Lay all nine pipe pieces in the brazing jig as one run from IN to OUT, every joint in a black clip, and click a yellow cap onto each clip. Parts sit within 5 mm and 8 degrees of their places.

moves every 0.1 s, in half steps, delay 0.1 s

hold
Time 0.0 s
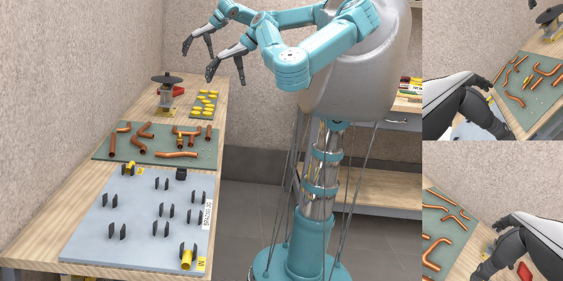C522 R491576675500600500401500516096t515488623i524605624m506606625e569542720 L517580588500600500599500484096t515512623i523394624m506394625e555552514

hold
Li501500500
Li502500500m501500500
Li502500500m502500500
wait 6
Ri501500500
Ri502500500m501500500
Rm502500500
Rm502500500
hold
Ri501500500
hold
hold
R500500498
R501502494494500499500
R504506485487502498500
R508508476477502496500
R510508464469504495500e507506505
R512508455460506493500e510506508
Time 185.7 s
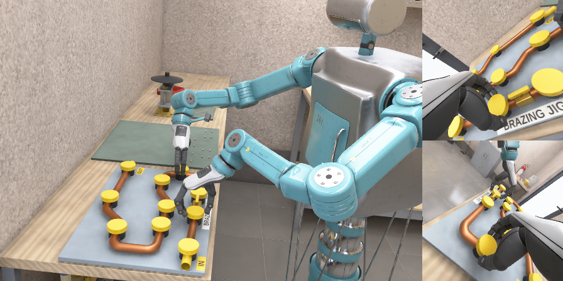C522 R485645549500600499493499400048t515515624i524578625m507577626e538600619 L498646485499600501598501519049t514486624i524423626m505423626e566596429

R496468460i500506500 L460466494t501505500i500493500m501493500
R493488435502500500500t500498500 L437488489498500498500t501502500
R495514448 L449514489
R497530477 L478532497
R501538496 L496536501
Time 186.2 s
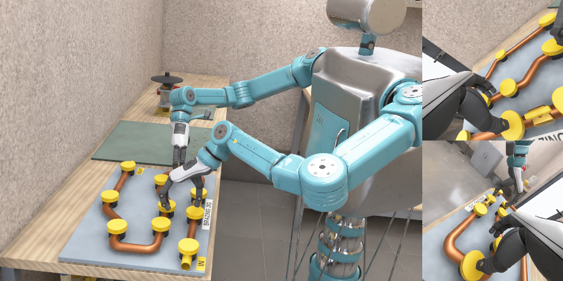C522 R484642539500600500493500400062t515508624i524585625m507586626e534600611 L488643483501600500598499519063t515492624i524415626m506415626e562594433

R502532498 L500532500t500499500
R502536502t500502500 L502534498
Rt501504501 Lt502498501
L502532498
Rt501505501 Lt503498501
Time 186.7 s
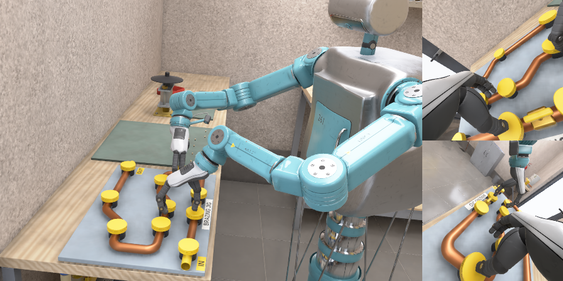C522 R484644538499600502493502400065t514505624i524585625m507586626e534600610 L488644483501600501598499518063t513493624i524415626m506415626e562594434

Rt501505501
R501516506t501506501 L502518498t504497501e506504493
R501490506 L502494498e502494488
R501456504492502498500t502499501i500506500m500506500 L505462497t504504501i500494500m500494500e499482484
R503416505494504501500t501492500i500509500m500509500 L507426495t503509500i500491500m500491500e498468481
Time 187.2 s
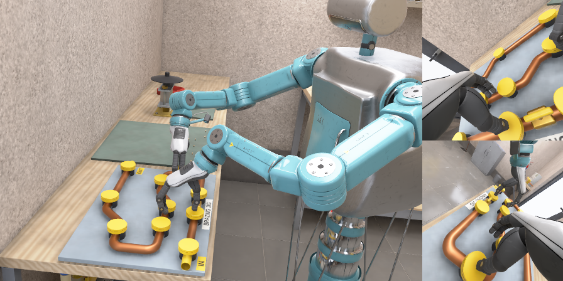C522 R484643539500600502493502400060t515510625i524585625m507586626e533599612 L488643483502600500598498518061t516491625i524414626m506415626e561592433

R512398513496510501500t500490499 L514406491t499509500e499460477
R516398520498520500500 L520404482500502502500e502458470
R522406531500532498500 L532410472500504500500
R530416543500544500500 L547416461500506500500
R542432556500558500500t500499500 L562428448500506500500
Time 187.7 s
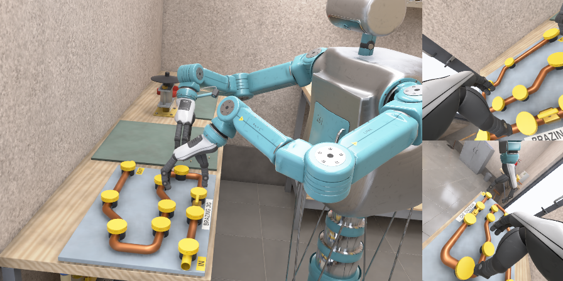C522 R488617544500600500474500403079t515500624i524594625m507594626e534591622 L494619479500600500599500517080t516501625i524406626m506406626e564582423

R550454566500570498500 L576444438500508498500
R554474573500576498500 L586464428500510498500
R557488577498580498500 L594482420500510498500e597478416
R553496570498574500500e554468562 L599492416500510498500
R542500554500560500500e538472543 L601498417500510498500
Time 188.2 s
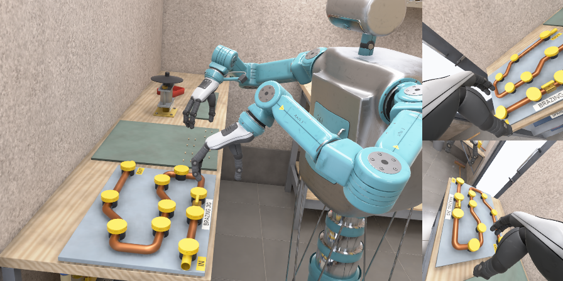C522 R501608562500600500421500439080t515499624i524594625m507594626e548583642 L515608461499600500600501509080t516501625i524406626m506406626e586576403

R526502532500538498500 L589502427500510498500
R510500512 L569504443500508498500
R501500504500504498500 L542502466
L517502485
L503500496
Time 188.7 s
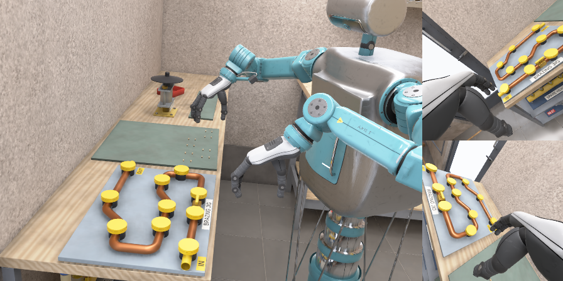C522 R506608568500600500409500459080t515499624i524594625m507594626e551581645 L534608447500600500600500502080t516501625i524406626m506406626e609570394

hold
hold
hold
hold
hold
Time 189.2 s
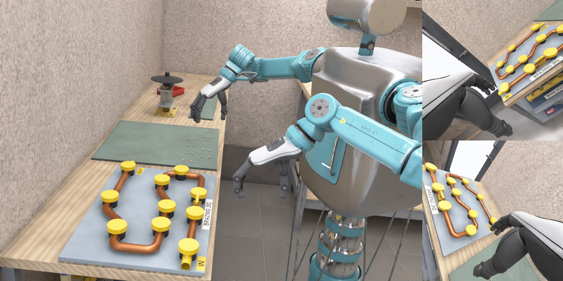C522 R506608568500600500409500459080t515499624i524594625m507594626e551581645 L534608446500600500600500503080t516501625i524406626m506406626e609570394

hold
hold
hold
hold
hold
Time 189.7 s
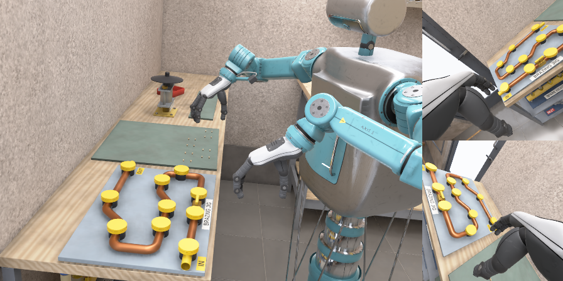C522 R505608568500600500409500459080t515499624i524594625m507594626e551581645 L534608446500600500600500503080t516501625i524406626m506406626e609570394

done
